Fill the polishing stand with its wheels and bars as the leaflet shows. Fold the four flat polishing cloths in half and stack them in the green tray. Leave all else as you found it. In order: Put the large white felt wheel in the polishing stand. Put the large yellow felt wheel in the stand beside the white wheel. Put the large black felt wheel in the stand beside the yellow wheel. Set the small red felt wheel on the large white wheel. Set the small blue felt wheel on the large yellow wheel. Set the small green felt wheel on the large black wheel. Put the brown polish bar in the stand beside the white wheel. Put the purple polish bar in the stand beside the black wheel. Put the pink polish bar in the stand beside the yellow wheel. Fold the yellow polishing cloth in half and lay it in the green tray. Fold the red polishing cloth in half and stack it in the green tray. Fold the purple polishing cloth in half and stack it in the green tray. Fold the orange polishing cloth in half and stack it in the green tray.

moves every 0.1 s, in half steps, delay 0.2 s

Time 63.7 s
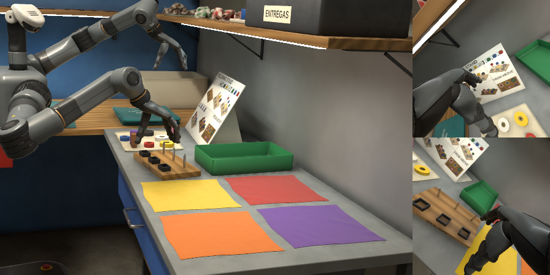C513 R464599656500600499589500545096t517487622i529606624m506607625r482607621e374589600 L467554764500600501411500455096t517513622i529394623m506393625r482393621e376534802

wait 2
Lr501511502
Lr504542495
Lr505564468
Lr504554450
Lr501527455
hold
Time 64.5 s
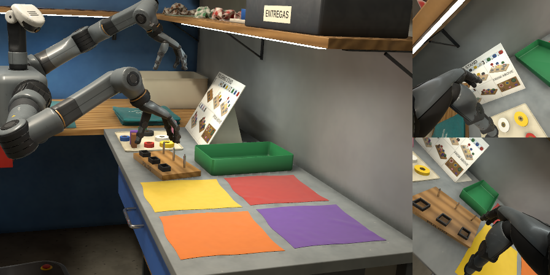C513 R464599656500600499589500545096t517487622i529606624m506607625r482607621e374589600 L467554764500600500411500455096t517513622i529394623m506393625r486434616e376534802

Lr500501492
Lm500501500r500499495
L498510504500504500500t500494502i499506501m500506500
L495528509500510500500t500489502i499511501m500512500
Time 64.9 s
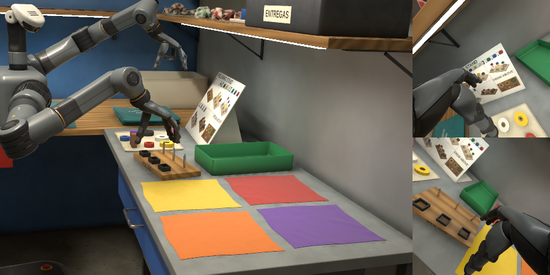C513 R464599656500600499589500545096t517487622i529606624m506607625r482607621e374589600 L467554764500600500411500455096t517513622i529394623m506393625r487461571e376534802

L492550519500518500500t500488502i499507501m500512500
L491568525500526500500t500494500i500505500m500505500
L489578529500530500500t500497500i500504500m500504500
L487582527498530500500t500502500i500501500m500501500
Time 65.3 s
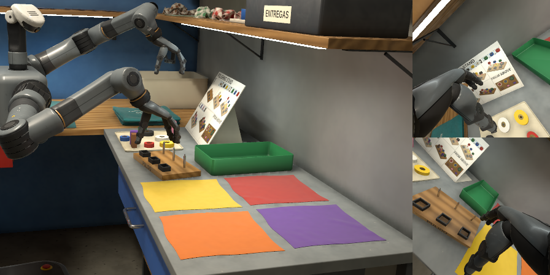C513 R464599656500600499589500545096t517487622i529606624m506607625r482607621e374589600 L467560766500600501407500462083t517503624i528403625m506403625r487460567e375537807

L487582527498530500500t500492501i500504501m500506500r500500498
L489582527500530500500t500498500i500501500m500501500r500500499
L489582527500530500500t500492501i500505500m500504500r500500499
L489582527500530500500t500483500i499509500m500508499r500500497
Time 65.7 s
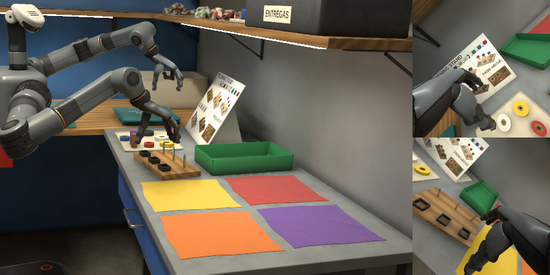C513 R464599656500600499589500545096t517487622i529606624m506607625r482607621e374589600 L464577772500600500401500484078t517501624i528406625m506407625r487460567e370548820

L489582525500526500500t500500499i500499500m500501500r500500501
L491584521498522500500t500506499m500496500
L494582515498516500500
L495576509500510500500
